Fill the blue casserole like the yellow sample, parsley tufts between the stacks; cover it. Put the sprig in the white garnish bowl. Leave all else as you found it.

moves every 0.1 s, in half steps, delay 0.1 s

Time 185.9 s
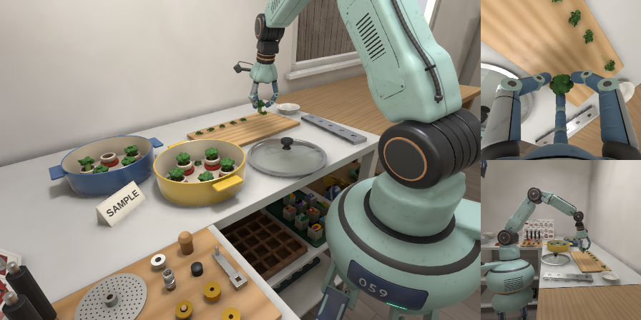C529 R511569480489598518561492579037t500474645i524513646m477513646e547475394

R403500456500482504500
R403500456502480503500
R400498456503480505500
R403500456503480505500
R403500456503480505500
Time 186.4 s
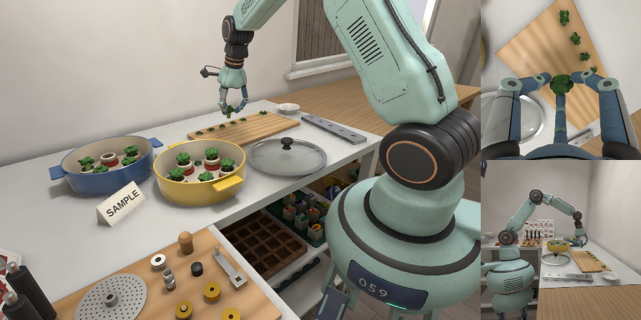C529 R482569466482597518544492589037t500474645i524513646m477513646e536477386

R400500456505480504500
R400500456504480502500
R400500456502480503500
R401500457503482505500
R404500458505482504500
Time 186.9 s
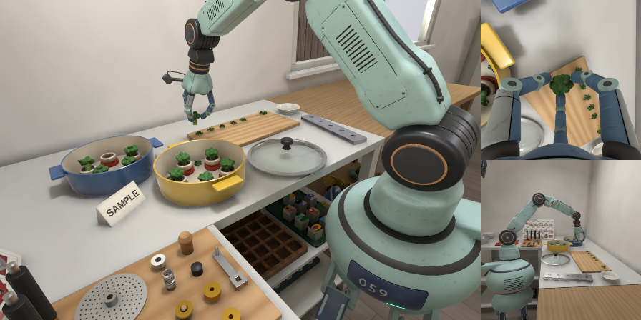C529 R457569455477596517529490595037t500474645i524513646m477513646e527481383

R402500455505482504500
R402500455505482504500
R403500456505482504500
R401500457505484504500
R404500458505486504500
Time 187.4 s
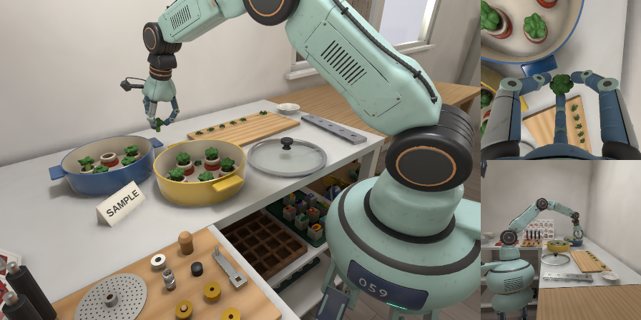C529 R429569442471594517513486598037t500474645i524513646m477513646e516489381

R400500456503486505500
R403500456503486505500
R408502460504488502500
R414502463504490502500i494498498
R435504470502492503500
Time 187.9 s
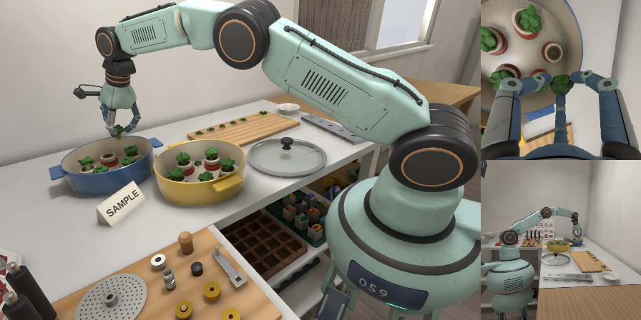C529 R403569430467593517501483599037t500474645i524513646m477513646e502506381

R458502481502494503500
R480500494
R494502499
hold
hold
